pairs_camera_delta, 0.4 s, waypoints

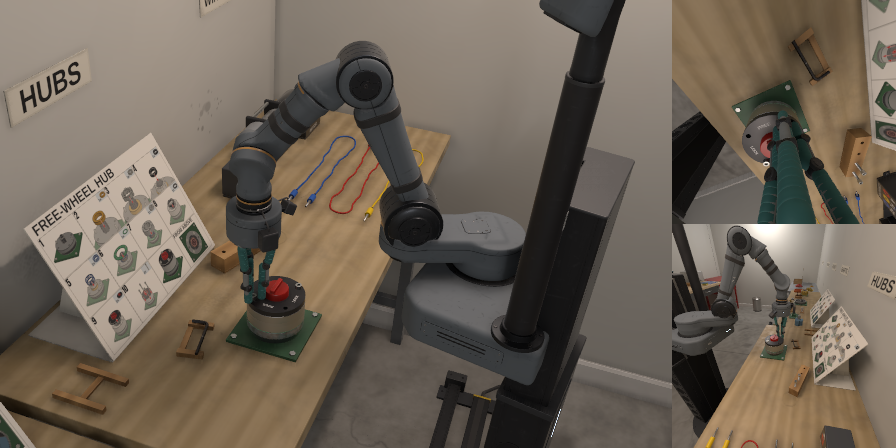R -161 132 1429, -7 83 55, -100 -5 -4, 17. Base. Camera 1013, 7 -83 -55

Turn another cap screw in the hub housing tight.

position x=+0 y=+1 z=+1 rotation rx=-0.9 ry=+11.3 rz=+7.4 grip=-10 | base forward=+0 left=+0 turn_left=+0.0
